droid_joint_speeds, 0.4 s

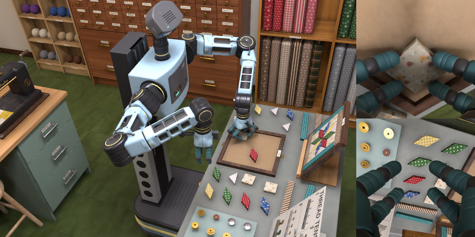R joints 126 86 -105 126 -75 105 116, 350 -337 262, 0 0 -100, -27 96 0, 30, tips 19 -23 131, 19 23 131, -19 23 131, -19 -23 131. L joints 85 26 -109 106 -101 71 -53, 394 54 15, 0 0 -100, -71 -70 0, 30, tips 19 23 109, 19 -23 109, -19 -22 109, -19 22 109. Torso joints 646. Base. Camera 704 -1212 1250, -35 68 -64, 92 38 -10

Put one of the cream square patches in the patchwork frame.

[0.00, 0.00, 0.00, 0.00, 0.00, 0.00, 0.00, 0.73, 0.000, 0.000, 0.000, 0.000, 0.000, 0.000, 0.000, 0.000, 0.000, 0.000, 0.000, 0.000, -0.01, 0.00, -0.01, 0.00, -0.01, -0.01, 0.00, 0.73, 0.000, 0.015, 0.005, 0.000, -0.025, 0.013, 0.000, -0.024, 0.011, 0.000, 0.023, 0.010, 0.000, 0.000, 0.000, 0.000]
